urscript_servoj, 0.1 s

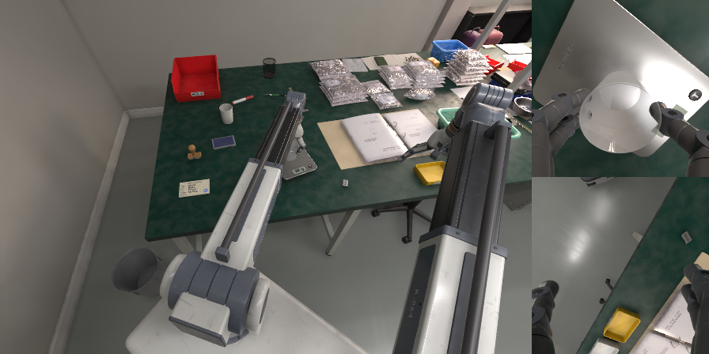R joints -8 103 218 0 -103 -68, 667 -87 280, 0 0 -100, 25 97 0, 126, tips 0 -75 146, 12 74 147, -12 74 147. L joints 19 84 262 0 -84 72, 694 388 72, 0 -1 -100, 1 -100 1, 60, tips 0 40 146, 12 -37 147, -12 -38 147. Torso joints 635. Camera 23 44 838, 49 35 -79, 58 -81 0
servoj([-0.1329, 1.7942, 0.218, 0.0005, -1.7951, -1.1860]) # right
rq_move(0) # right
set_thumb([0.000, -0.075, 0.146]) # right
set_index([0.012, 0.074, 0.147]) # right
set_middle([-0.012, 0.074, 0.147]) # right
servoj([0.3295, 1.4720, 0.262, 0.0080, -1.4704, 1.2493]) # left
rq_move(133) # left
set_thumb([0.000, 0.040, 0.146]) # left
set_index([0.012, -0.037, 0.147]) # left
set_middle([-0.012, -0.038, 0.147]) # left
set_torso([0.635])

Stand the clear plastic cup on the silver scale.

rq_move(59) # left
set_thumb([0.000, 0.064, 0.149]) # left
set_index([0.012, -0.065, 0.149]) # left
set_middle([-0.012, -0.065, 0.149]) # left
